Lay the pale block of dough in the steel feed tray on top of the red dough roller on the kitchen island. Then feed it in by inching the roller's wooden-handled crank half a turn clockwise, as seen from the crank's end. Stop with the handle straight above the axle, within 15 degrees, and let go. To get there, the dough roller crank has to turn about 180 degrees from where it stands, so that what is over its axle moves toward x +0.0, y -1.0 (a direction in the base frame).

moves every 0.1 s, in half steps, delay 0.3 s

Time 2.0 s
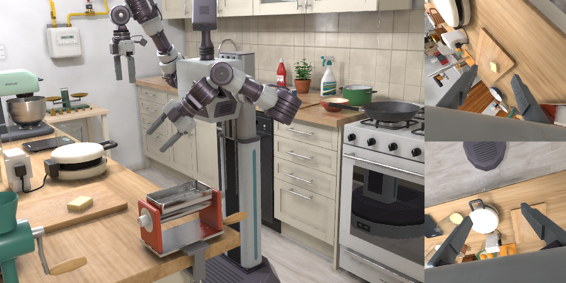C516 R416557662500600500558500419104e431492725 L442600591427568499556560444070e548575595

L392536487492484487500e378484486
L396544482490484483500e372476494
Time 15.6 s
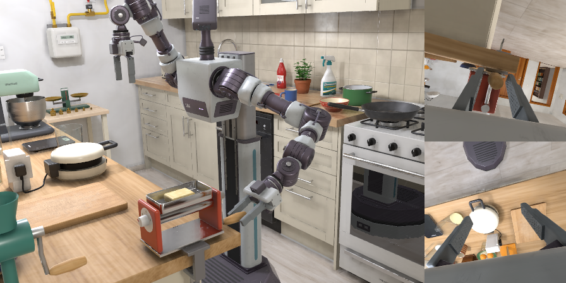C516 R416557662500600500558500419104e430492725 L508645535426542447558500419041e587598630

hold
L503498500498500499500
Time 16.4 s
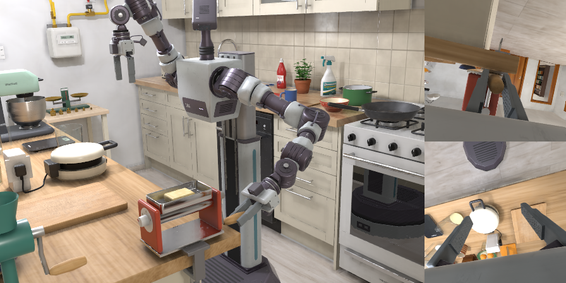C516 R416557662500600500558500419104e430492724 L508645534428542445558493419026e586597629

L523486470464500475500
L523482470462498474500
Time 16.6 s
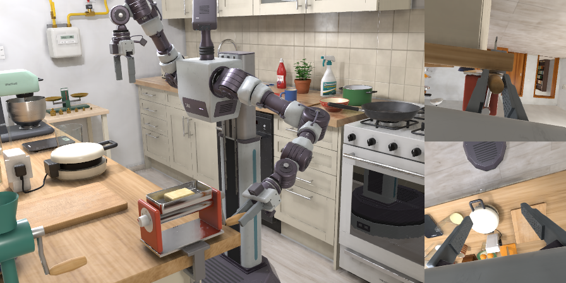C516 R416557662500600500558500419104e430492724 L510645531431541441557481420026e586597629

L522480471462498474500
L522478474462498474500
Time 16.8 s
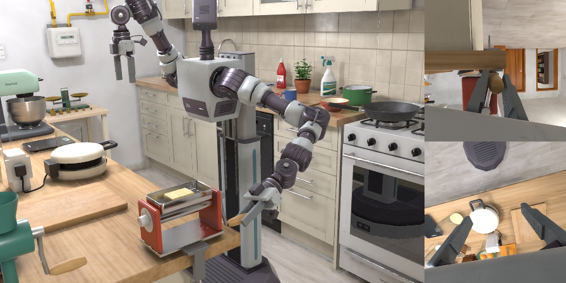C516 R416557662500600500558500419104e430492724 L511644529433540437556471422026e586597629

L522474474462498474500
L521472476462498474500e498502499
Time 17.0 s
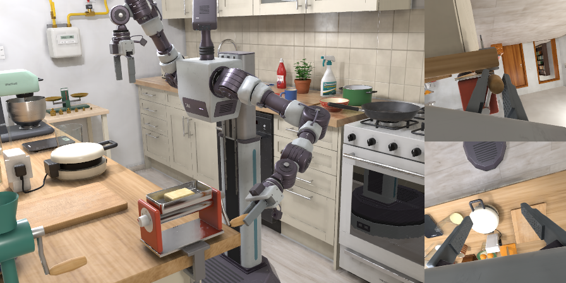C516 R416557662500600500558500419104e430492724 L513643526437538432552455427026e587596629

L518470476462500474500e497506500
L517468478462500474500
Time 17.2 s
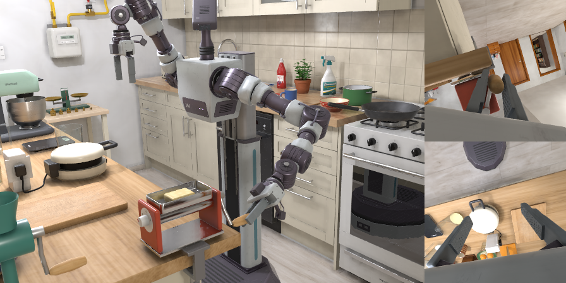C516 R416557662500600500558500419104e430492724 L515642524440535429549445432026e587596629

L517464480462498474500
L516462482462498474500
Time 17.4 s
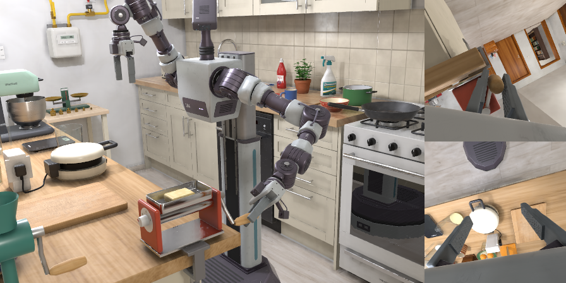C516 R416557662500600500558500419104e430492724 L517639521443531424542431441026e587596629

L515460484462498474500
L512458487461500476500e493518502
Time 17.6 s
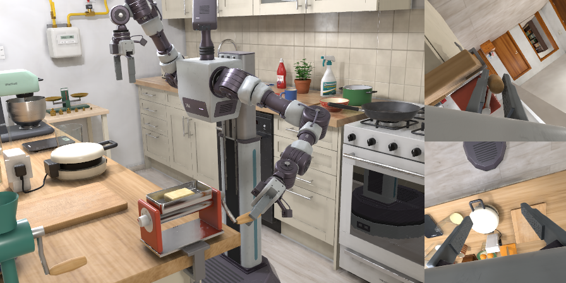C516 R416557662500600500558500419104e430492724 L518637519445527421536422449026e587596629

L511458488462500477500e493530510
L509456492462500477500e492534511
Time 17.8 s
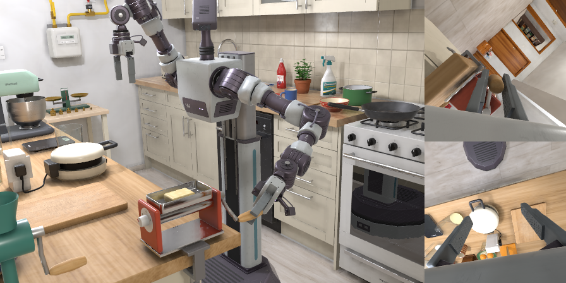C516 R416557662500600500558500419104e430492725 L519634518448522418529414459026e587596629

L508454493462500477500e491532508
L506452495462500477500e490530507
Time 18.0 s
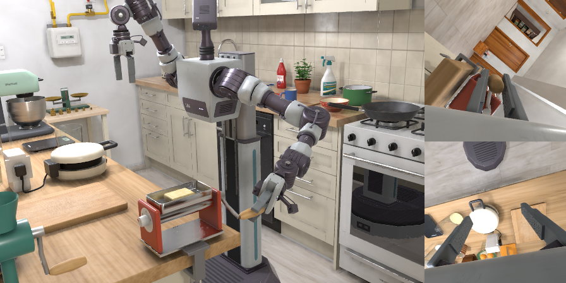C516 R416557662500600500558500419104e430492725 L520631517449518416523409466026e587597629

L504452498462500477500e488528506
L503452500462500477500e488526506
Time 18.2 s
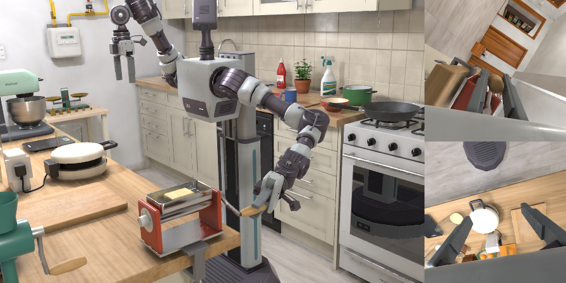C516 R416557662500600500558500419104e430492725 L521628516450513414515404477026e586600631

L500448503462500477500e489524504
L498448506462500477500e489524504
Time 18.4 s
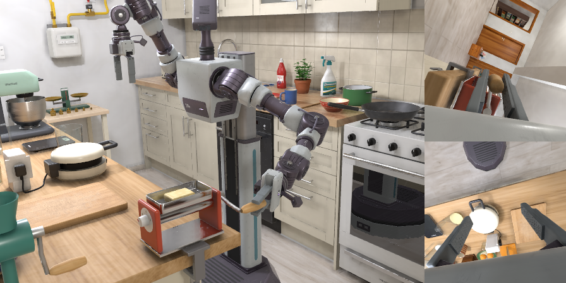C516 R416557662500600500558500419104e430492725 L521625515451507413507401488026e586602632

L497450508462500477500e489522502
L494452511464500478500e487520500
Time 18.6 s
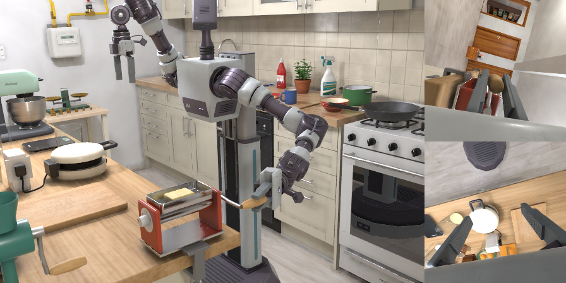C516 R416557662500600500558500419104e429492725 L522621515451501413498400500026e585604633

L492452514466500479500e487518500
L491454516466500479500e488516499
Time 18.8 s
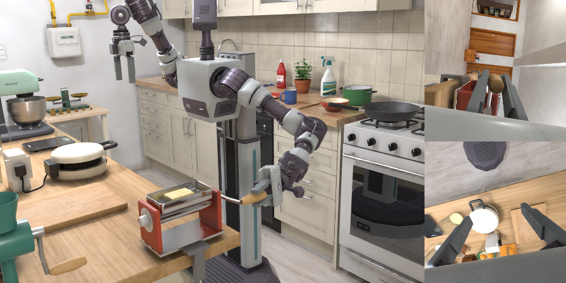C516 R416557662500600500558500419104e430492725 L522618515451494413489401512026e584607633

L490456517466500479500e488516499
L487456520466502479500e490514497
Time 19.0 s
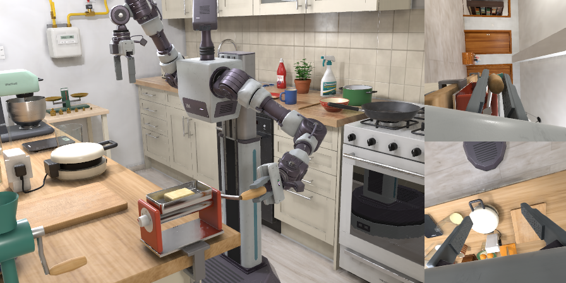C516 R416557662500600500558500419104e429492725 L521613516450487415479406527026e583609634

L486458522466502479500e488514499
L485460524466502479500e490512497
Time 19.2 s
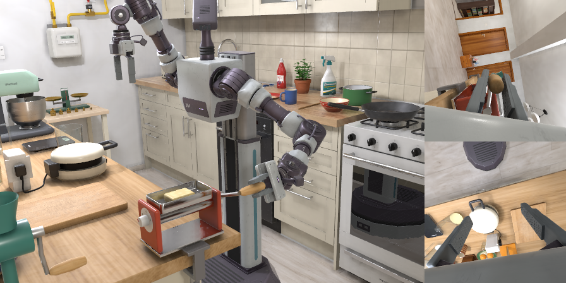C516 R416557662500600500558500419104e429492725 L520610517448482416472412537026e583610635

L482462527466502479500e490510497
L481464528466502479500e491510496
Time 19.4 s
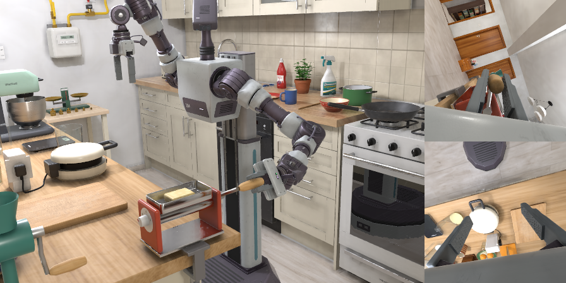C516 R416557662500600500558500419104e429492725 L519607518447476419465419547026e582611635

L480466530466502479500e491508496
L479468532466502479500e491508496
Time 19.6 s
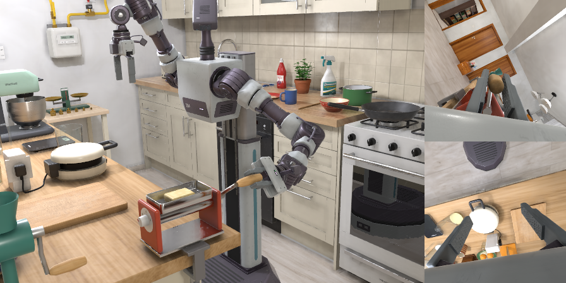C516 R416557662500600500558500419104e429492725 L518605519445473421460426554026e582612635

L478472533466502479500e491508496
L476474535466502479500e492506494
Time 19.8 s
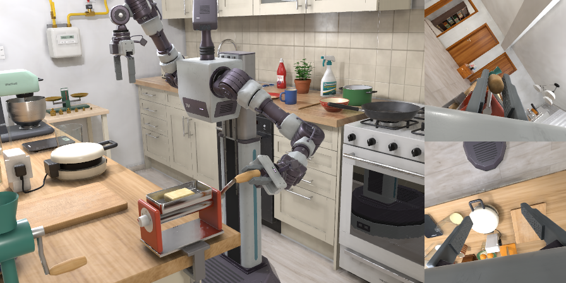C516 R416557662500600500558500419104e429492725 L517602521443469424454436561026e582612635

L474478535467504478500e494504495
L474480535467504478500e494504495
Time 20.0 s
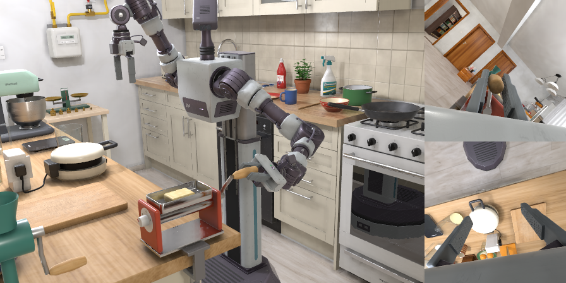C516 R416557662500600500558500419104e429492725 L516600523440465428449447568026e581613635

L472484537467504478500e494502495
L474486538467504478500e496500495
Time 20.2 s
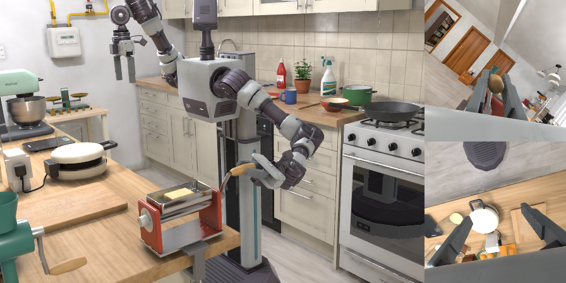C516 R416557662500600500558500419104e429492725 L513598526437461433444463574026e581613635

L474490538467504478500e496498495
L476494532473504480500e498498493
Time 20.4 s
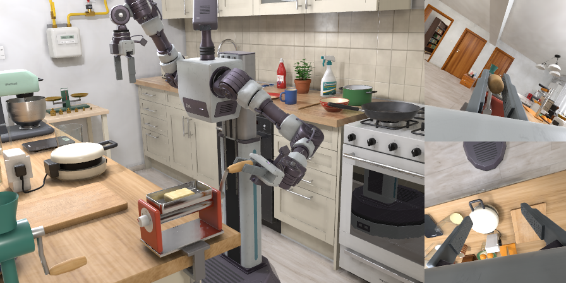C516 R417557662500600500558500419104e429492725 L512597528434460437442473577026e581613635

L478496529478504483500
L483498522486504489500
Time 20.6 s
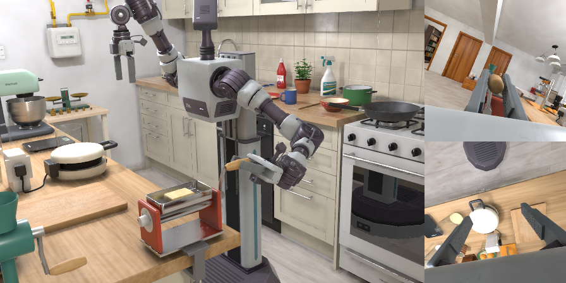C516 R416557662500600500558500419104e429492725 L510596531431458441441487579026e581613635

L487498518490504493500
hold
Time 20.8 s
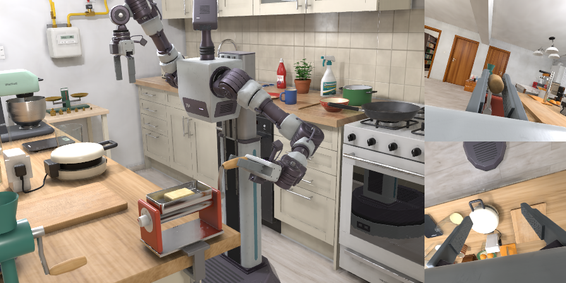C516 R416557662500600500558500419104e429492725 L508595533428458445440498580026e581613635

L492498511
hold
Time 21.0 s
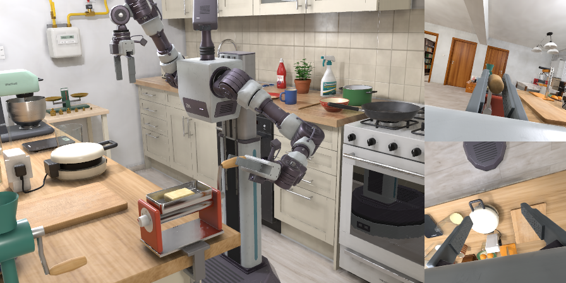C516 R417557662500600500558500419104e430492725 L507595535426457447440504580026e582612635

hold
L497504508505504504526
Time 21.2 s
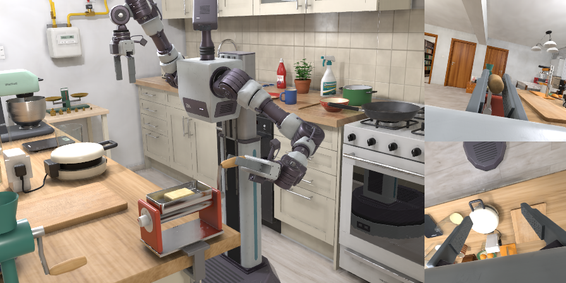C516 R416557662500600500558500419104e430492725 L507595535426457448440505580026e582612634

L499504504508504506500e490516503
L501506498511502506500
L505504496509500504519e491518506
